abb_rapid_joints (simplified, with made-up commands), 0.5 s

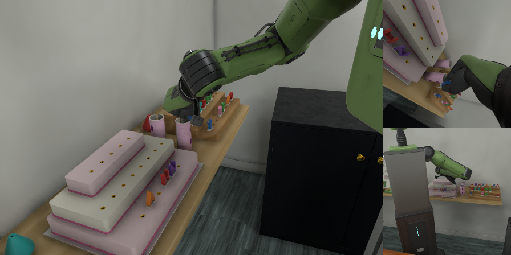R joints -29 57 139 -113 48, 247 -442 157, -44 -50 -75, 81 -59 -8, 0, tips 15 37 124, 16 58 126, 7 44 65, -10 42 57. Torso joints 763. Base. Camera 328 193 478, -11 -87 -48, -99 15 -4
MoveAbsJ [-28.7,56.6,138.7,-113.3,47.5], v10, fine, tool0;
g_MoveTo 0.0;
Set_thumb [14.9,36.9,124.5];
Set_index [15.8,57.5,125.8];
Set_middle [6.6,44.3,65.0];
Set_ring [-9.9,42.0,57.4];
Set_torso [763.1];
Set_base [0.0,0.0,0.0];

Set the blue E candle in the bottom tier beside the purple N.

MoveAbsJ [-24.8,51.0,142.0,-113.1,43.6], v80, fine, tool0;
Set_thumb [15.9,45.3,121.4];
Set_index [16.6,50.1,123.6];
Set_middle [6.5,44.2,64.8];
Set_ring [-9.9,41.2,58.1];
